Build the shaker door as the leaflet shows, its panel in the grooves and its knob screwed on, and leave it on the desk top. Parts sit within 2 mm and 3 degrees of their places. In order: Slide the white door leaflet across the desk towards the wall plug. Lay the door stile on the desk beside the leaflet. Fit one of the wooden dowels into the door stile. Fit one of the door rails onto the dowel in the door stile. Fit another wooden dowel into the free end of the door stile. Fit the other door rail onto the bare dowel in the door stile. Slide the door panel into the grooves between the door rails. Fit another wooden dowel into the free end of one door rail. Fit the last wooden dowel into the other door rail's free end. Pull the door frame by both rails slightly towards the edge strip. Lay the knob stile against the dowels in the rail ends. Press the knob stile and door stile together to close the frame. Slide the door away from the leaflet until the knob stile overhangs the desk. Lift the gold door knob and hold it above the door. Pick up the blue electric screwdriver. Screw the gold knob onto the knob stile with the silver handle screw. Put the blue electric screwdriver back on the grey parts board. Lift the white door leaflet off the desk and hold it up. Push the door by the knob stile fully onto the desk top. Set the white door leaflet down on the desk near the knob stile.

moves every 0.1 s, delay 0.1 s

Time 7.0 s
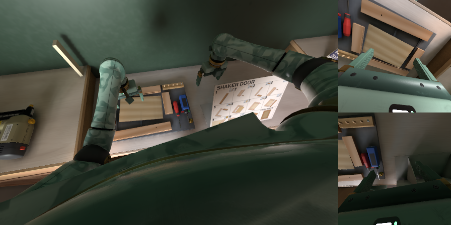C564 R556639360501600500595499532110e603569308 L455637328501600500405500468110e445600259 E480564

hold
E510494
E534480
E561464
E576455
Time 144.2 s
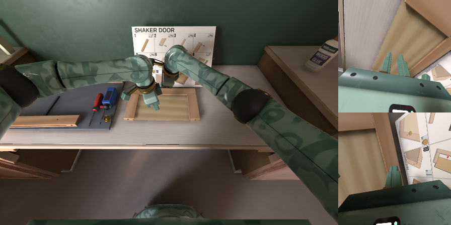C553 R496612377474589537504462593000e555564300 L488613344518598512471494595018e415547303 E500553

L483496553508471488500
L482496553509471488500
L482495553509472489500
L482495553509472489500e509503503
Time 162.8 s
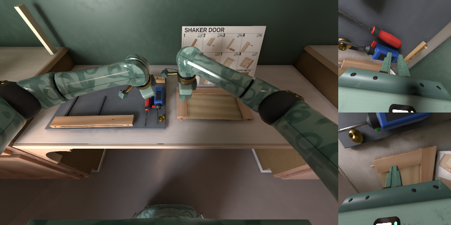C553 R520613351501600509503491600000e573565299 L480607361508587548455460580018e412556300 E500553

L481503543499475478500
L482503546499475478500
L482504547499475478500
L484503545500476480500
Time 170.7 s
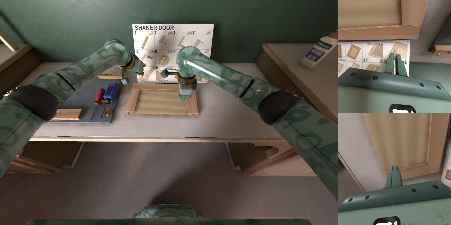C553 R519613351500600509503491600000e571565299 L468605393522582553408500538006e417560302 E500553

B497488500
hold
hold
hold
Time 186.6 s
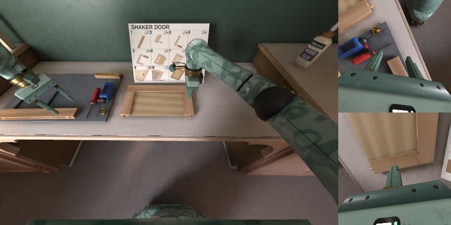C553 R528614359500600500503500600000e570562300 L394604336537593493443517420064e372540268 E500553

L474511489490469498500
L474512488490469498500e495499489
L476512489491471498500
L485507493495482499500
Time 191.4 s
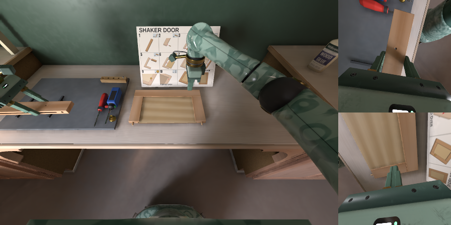C553 R528602359500600500503500600000e571557302 L377599332542591500501500400050e368538261 E500553

hold
hold
L501498499 B502496500
B507489500
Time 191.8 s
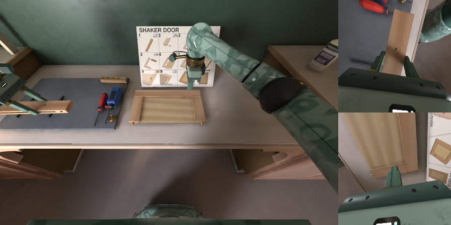C553 R528603359500600500503500600000e571557302 L377599332543590500501500400050e369538262 E500553

B512481501
L502498501 B515475501
B518470500
B520467500
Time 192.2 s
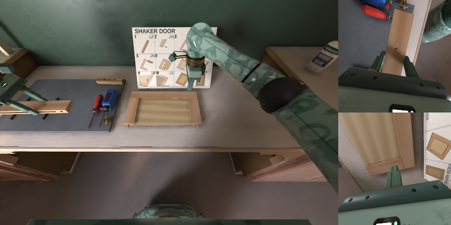C553 R528603359500600500503500600000e571557301 L377599332543590500501500400050e369538261 E500553

B521466501
B520467501
B518470500
B515475500
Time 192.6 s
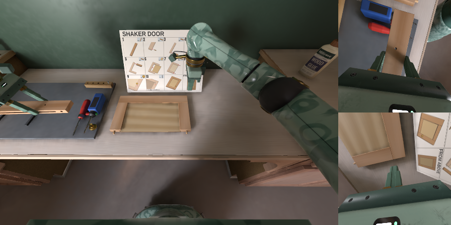C553 R528603359500600500503500600000e571557301 L377599332542591500501500400050e368538261 E500553

B512482500
B507489501
hold
hold
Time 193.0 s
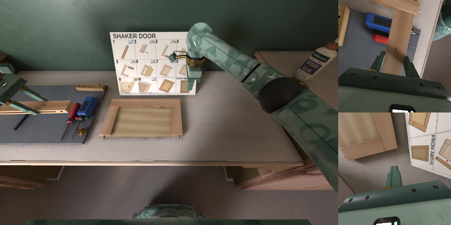C553 R528603359500600500503500600000e570557301 L377599332542591500501500400050e368538261 E500553

hold
hold
hold
hold
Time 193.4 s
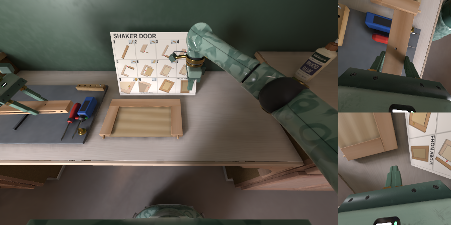C553 R528603359500600500503500600000e571557301 L377599332543590500501500400050e369538261 E500553

hold
R493491482502500500500 L512497496500512502500
R486485465503500500500 L524495492500524503500
R482491455503500500500 L529493489500529503500
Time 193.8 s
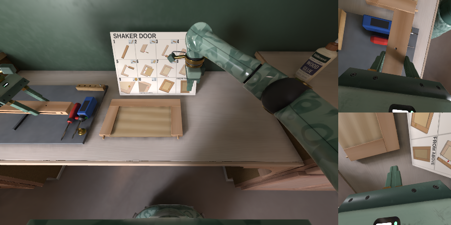C553 R526600354500600502503498600000e573557301 L380599331541591496490500401050e369538261 E500553

R480503455503500500500 L527492487500529502500
R479517457502500500500 L525494487500529502500
R480527462502500500500 L525494487500529502500
R484532468 L525495487500529502500
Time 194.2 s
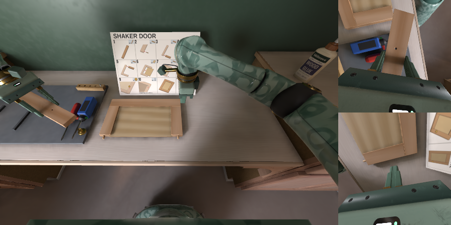C553 R517604337501600507503493600000e579559299 L391596326533592480449499414050e370537264 E500553

R487531473501499501500 L524496487500529501500
R491522481501499501500 L524498488500529501500
R495513489 L524499489500529501500
R498505495 L524500489500529501500
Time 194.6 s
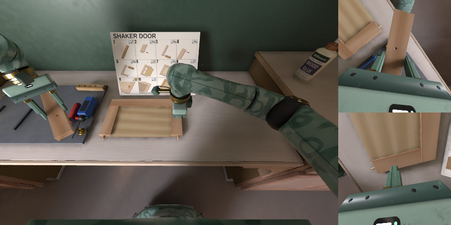C553 R512614328500600509502491600000e578568296 L401595320520593468418498442050e372536267 E500553

R499502498500500500500 L524501488500528501500
L524502488500528501500
L524502489500529501500
L524503490500529501500
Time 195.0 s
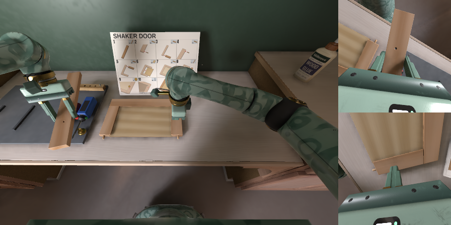C553 R511616327500600509503491600000e578569296 L411596315504593463402497481050e374536272 E500553

L524503490500528500500
L524504490499528500500
L524505491499528500500
L524507491500529500500
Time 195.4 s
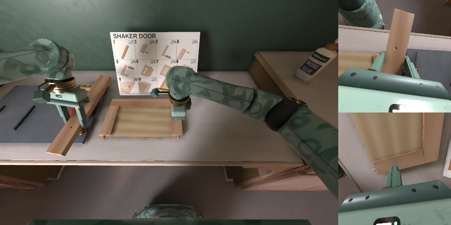C553 R511616328500600509502491600000e578569296 L421598311488592463403497523050e378537277 E500553

L524507491500529500500
L525508491499528500500
L525509491499528500500
L525510492499529500500
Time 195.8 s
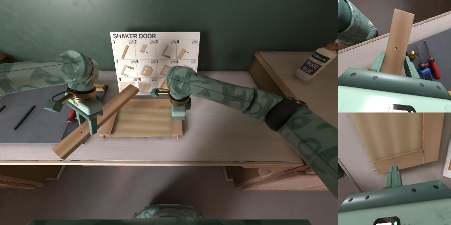C553 R511616328500600509502491600000e578568296 L431602307474592470420497560050e384539284 E500553

L525511491499529500500
L525513491499528500500
L525514492499528500500
L526515492499529500500
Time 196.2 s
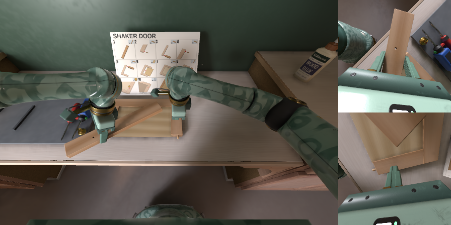C553 R511616328500600509502491600000e578568296 L441608303463591482452498588050e392543291 E500553

L526516492499528500500
L524515493499526500500
L521513494499523500500
L515509495500516500500
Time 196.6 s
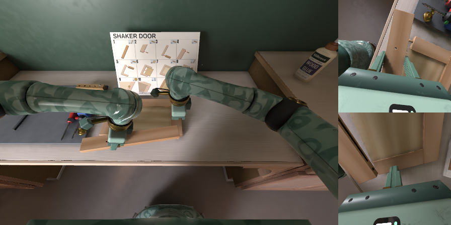C553 R511616328500600509502491600000e578569296 L451614300458591496490500599050e402550297 E500553

L510505497500509500500
L505501499500504499500
hold
hold
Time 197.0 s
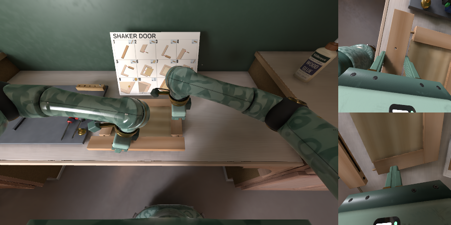C553 R511616328500600509502491600000e578569296 L454617299457590501503500600050e407553298 E500553

hold
L500499499
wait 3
R500508500e498509496 L500509502
R500516501 L499518503
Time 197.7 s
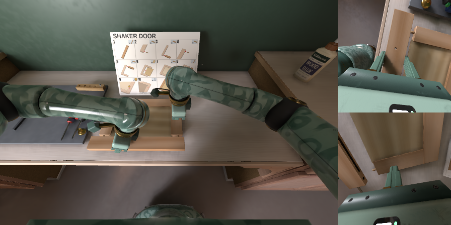C553 R511616328500600509502491600000e578569296 L454617300458591501502500600050e406553298 E500553

R499519501 L499521503500499499500e499523493
R499517501 L500518502
R499514500 L500516500
R500510499 L500513500
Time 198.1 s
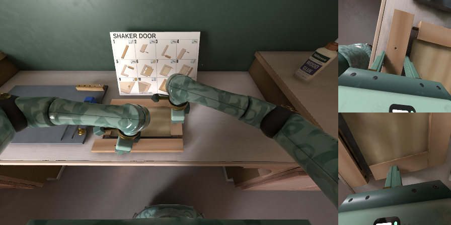C553 R511623328500600508503492600000e577574294 L454625301458591500501500600050e406561296 E500553

R500506499 L500507499
L500504500
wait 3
L501502500
L501501501
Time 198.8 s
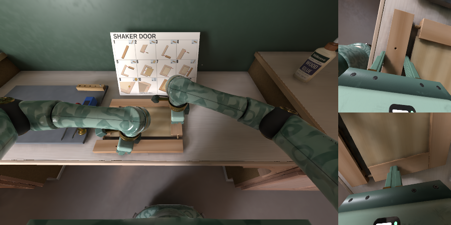C553 R511624329500600509502491600000e576575294 L454627301458591500501500600050e406564296 E500553

L501501504
L501500506
L500500507
L500500506
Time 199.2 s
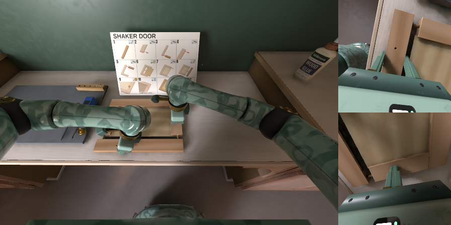C553 R511624329500600509502491600000e576575294 L454627302458591501502500600050e407563296 E500553

L500500504
hold
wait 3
L500500501
L500500500500500501510
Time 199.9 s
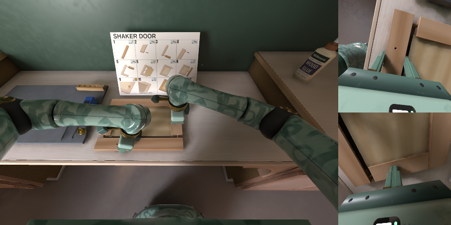C553 R511624329500600509502491600000e576575294 L454627303458591500502500600050e407563296 E500553

L500500499500500501506
L500500498501500500500
hold
R500504499 L499497499
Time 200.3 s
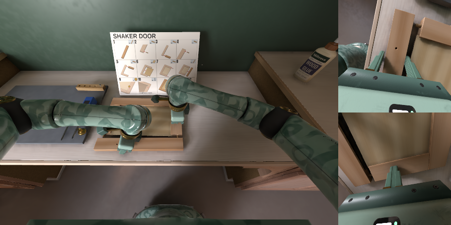C553 R511624328500600509502491600000e576575294 L454627303458591501501500600056e407563296 E500553

R501492499 L500486500
R501479500 L502475500
R500472506501500500500 L511470499500500499500
R500476514502500500500 L523474496499500497500e515484511
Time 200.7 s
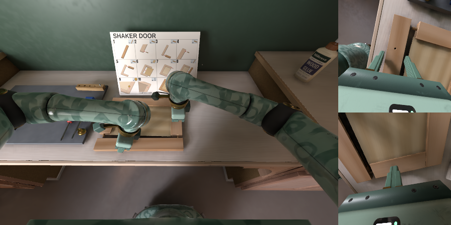C553 R511619328500600509502491600000e577572295 L455620302458591501501499600056e407558297 E500553

R501487531503500500500 L541486493499500494500e527497512
R502497546504500500500 L554497490499500492500e537507513
R503503554505500500500 L561503488500500491500e543512511
R503505555506500500500 L563504488500500490460e545515508
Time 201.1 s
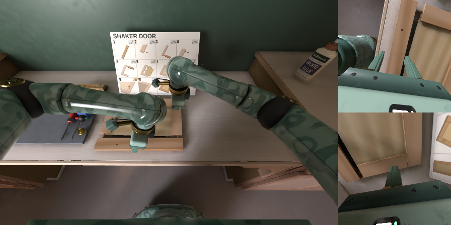C553 R512615343501599513502487599000e573568297 L473616299466594500502501600056e417555302 E500553

R502505552506500501500 L564504487500500490460e545516504
R502505545505500501500 L563504487499501490460e545517500
R502502532504500500500 L558503489499501491500e541516497
R501501519 L550503490500500492500e535515496
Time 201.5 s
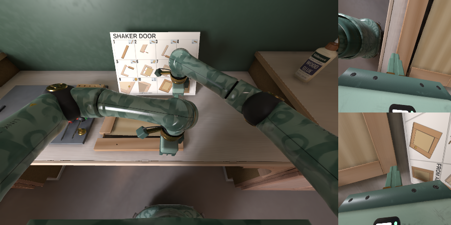C553 R514617363500598518502482598000e563566299 L498617293478598499502501600000e436561304 E500553

R500500509503500500500 L536502492500500493500
L522502495
L510500498
hold
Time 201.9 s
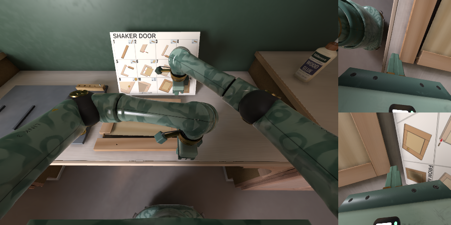C553 R514617366501598521502479598000e560565300 L511618290485599498502502600000e447565302 E500553

L500500500
hold
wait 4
L499500499
hold
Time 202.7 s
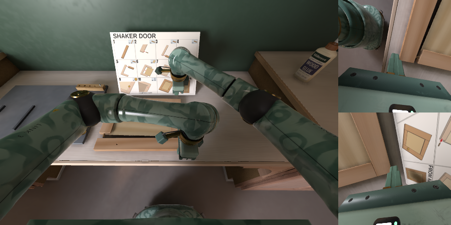C553 R514617366501598521502479598000e561565300 L512618290486599499502502600000e448565302 E500553

hold
L500500500
hold
R500501500 L500502500
R501509501500501500500 L498512501500501500500
R501518502500502500500 L497522502500502500500
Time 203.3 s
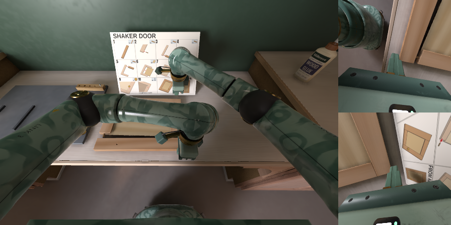C553 R514617366501598521502479598000e560565300 L511618290486599499502502600000e448566302 E500553

R501521502500502500500 L497525502
R501519502500502500500 L499521501
R501517501 L500512503e498513493
R500515500 L500504506
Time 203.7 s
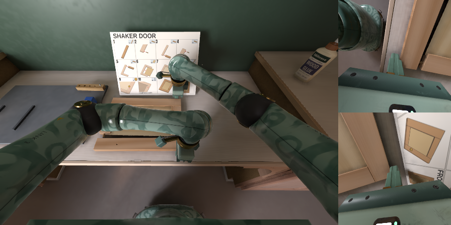C553 R514625367501598521505479598000e558567299 L511627291486599499504502600000e446573299 E500553

R500509500 L500502509
R500505499 L500502511
R500503498 L500502512
R500503497 L500502514
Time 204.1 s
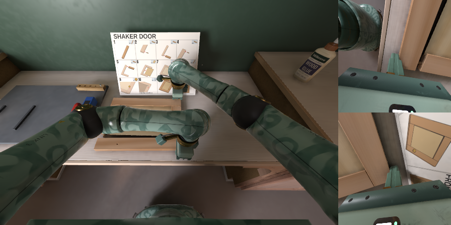C553 R514628368501598521505478598000e557569299 L511628294486599498504503600000e446574299 E500553

R500503496 L500502516502500500500
R500503495 L500502518
R500502495 L500502519
R500502494 L500502521
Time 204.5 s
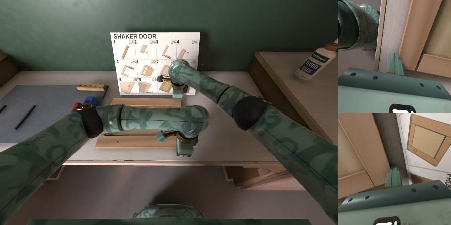C553 R514628368501597522505478597000e558569299 L511628296486599496505504600000e447574299 E500553

R500502493
R500501501500500500500 L500500500500500500505
L500500501500500500500
L501500501
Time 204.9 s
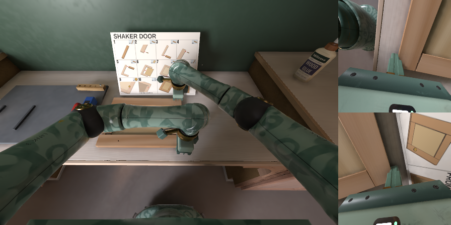C553 R515628368501597524504476597000e558569298 L511628297486599495505506600000e447574299 E500553

hold
hold
R500501496 L501500506
R500501495 L501500509
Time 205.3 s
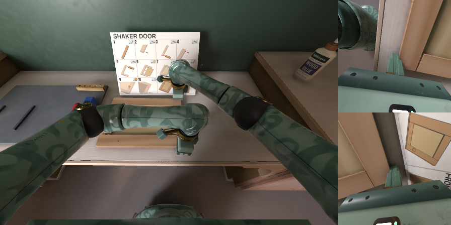C553 R515628368502597523505477597000e558569298 L511628296486599494505507600000e447574299 E500553

R500500493 L501500511
R499500492 L500500514
R499500490 L500500517
R498500489 L500500519
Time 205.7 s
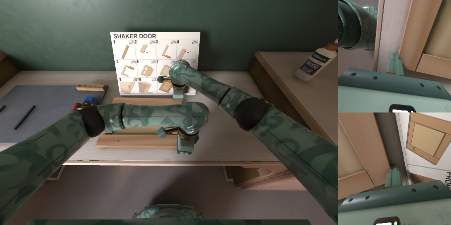C553 R515628368502597525505475597000e559570298 L512628297486599492505509599000e447574299 E500553

L499500518
hold
hold
R500500500500500500500 L500500500500500500500
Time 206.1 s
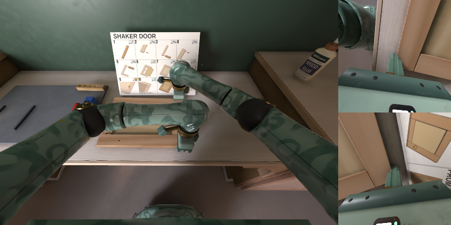C553 R516628367502597525505474597000e560570298 L512628298486599490504510599000e448574299 E500553

hold
hold
hold
hold
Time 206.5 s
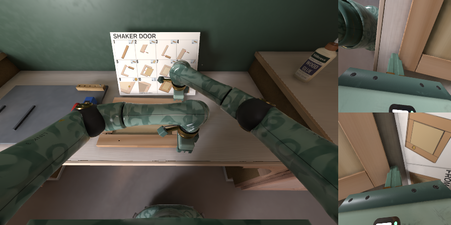C553 R516628368502596526505473596000e560570298 L512628297486598489504512599000e448573299 E500553

R500500499 L500500499
R500500500 L497498493
L482491485504500500500
R501498499 L466482478506499500500
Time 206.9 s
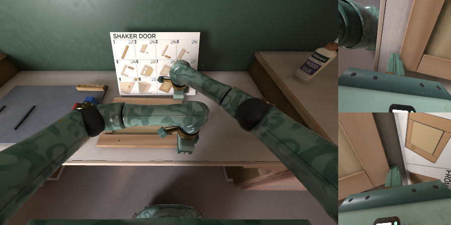C553 R516628368502597526505474596000e560570298 L511628295486598490504511599000e447573299 E500553

R501487499 L457477475507499500500
R500474500 L459477477506499500500e464481505
R496469499 L474485485
R491474496499500500500 L489494493
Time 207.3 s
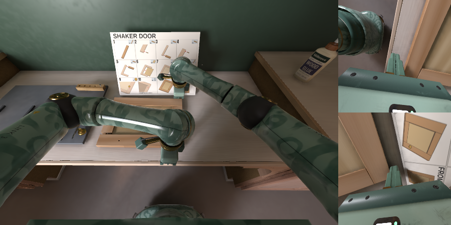C553 R516622368502597526505474596000e561567299 L495619286487599500503500600000e431565302 E500553

R479484489498499500500 L498499498500500501500
R466493482497498500500
R456500476496497500500
R455503476496498501500
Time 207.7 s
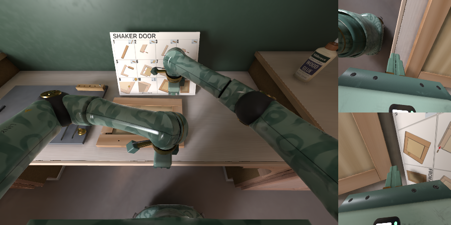C553 R507616364502597523504477597000e556565299 L493619285486599500503500600000e430565302 E500553

R471503484
R489501494
hold
hold
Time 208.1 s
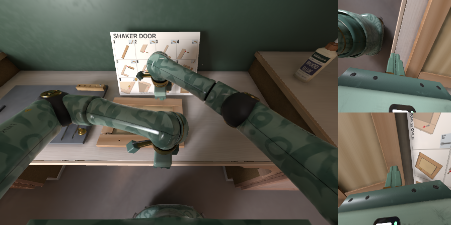C553 R495617358501598520502480598000e548566298 L493618286486599500503500600000e431565302 E500553

B500501500
B501507500
B502518500
B504532499
